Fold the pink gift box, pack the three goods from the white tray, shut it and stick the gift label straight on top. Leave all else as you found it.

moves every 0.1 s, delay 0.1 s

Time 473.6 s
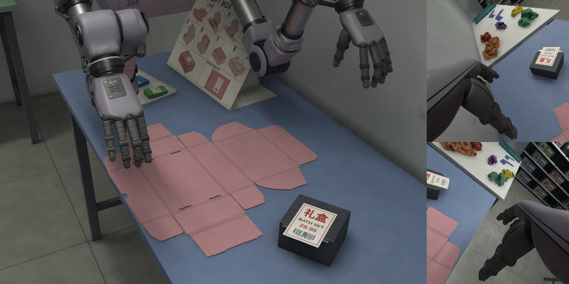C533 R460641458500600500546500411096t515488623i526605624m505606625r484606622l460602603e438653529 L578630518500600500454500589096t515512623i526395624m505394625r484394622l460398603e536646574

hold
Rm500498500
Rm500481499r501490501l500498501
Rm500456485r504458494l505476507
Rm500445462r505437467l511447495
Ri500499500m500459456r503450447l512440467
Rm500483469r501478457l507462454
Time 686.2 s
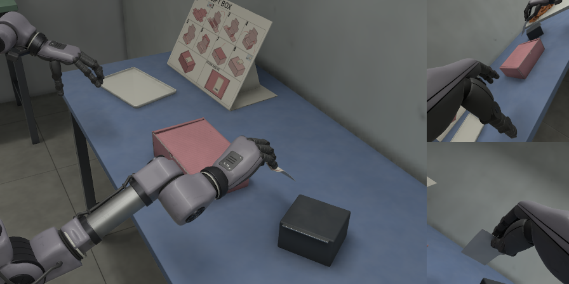C533 R524660475563553556540415535000t515541624i521553625m505553625r489550621l471550610e413672405 L408661560531595498405531506096t515511623i526396625m505396626r484396622l461399604e290634552

hold
R501500499
hold
B500505498
B499515495
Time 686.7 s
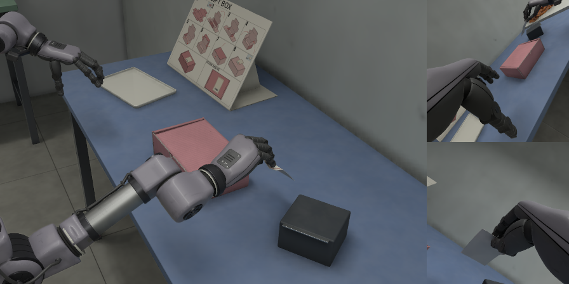C533 R524660475563553556540415535000t515541624i521553625m505553625r489550621l471550610e412672407 L408661560531595498405531506096t515511623i526396625m505396626r484396622l461399604e290634552

B499526492
B498536489
B498544486
R499500501500501500500 B498552484
B498558482
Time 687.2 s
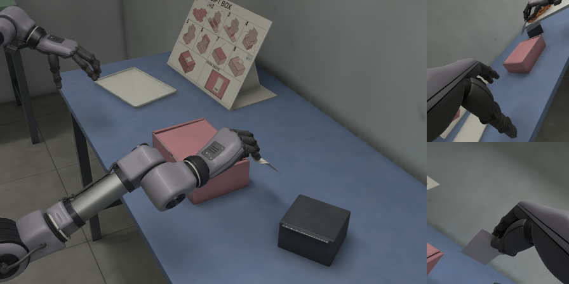C533 R515660482566553553541415534000t515541624i521553625m505553625r489550621l471550610e403672417 L403662572531595497405531510096t515511623i526396625m505396626r484396622l461399604e286634566

B498563480
B498565479
R501500499 B498568478
B498567478
B498565479
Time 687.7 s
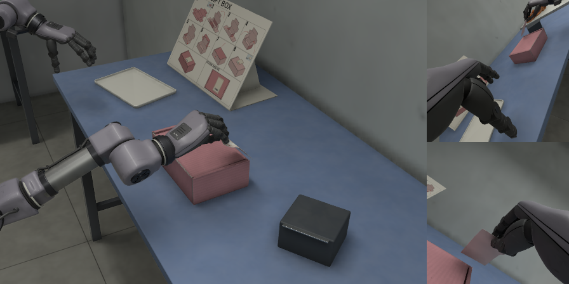C533 R499660500570553548544415530000t515541624i521553625m505553625r489550621l471550610e382672443 L395662598530595494406531517096t515511623i526396625m505396626r484396622l461399604e277634600

B498561481
B498558482
B498551484
B498542486
B499533489
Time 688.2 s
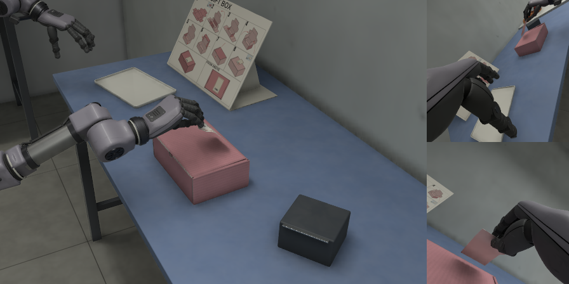C533 R486660516573553543546415527000t515541624i521553625m505553625r489550621l471550610e365672468 L389661622530595492408531524096t515511623i526396625m505396626r484396622l461399604e272634633

B499524492
B499514496
hold
hold
hold
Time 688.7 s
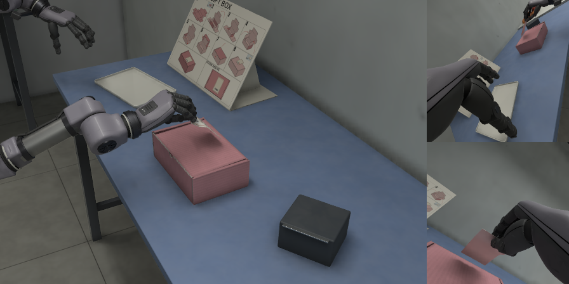C533 R483660521574553541546415526000t515541624i521553625m505553625r489550621l471550610e360672477 L387661628530595492408531525096t515511623i526396625m505396626r484396622l461399604e271634644

hold
hold
hold
hold
Ri500495498m500497499r500501500
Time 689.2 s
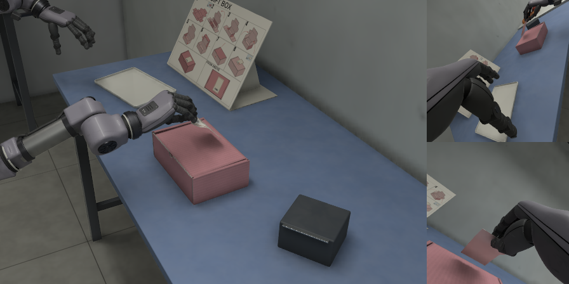C533 R483660520574553541546415526000t515541624i521553625m505553625r489550621l471550610e360672477 L388661627530595491408531525096t515511623i526396625m505396626r484396622l461399604e271634644

hold
hold
R502510502
R503519503499501501500
R500520502497501503500
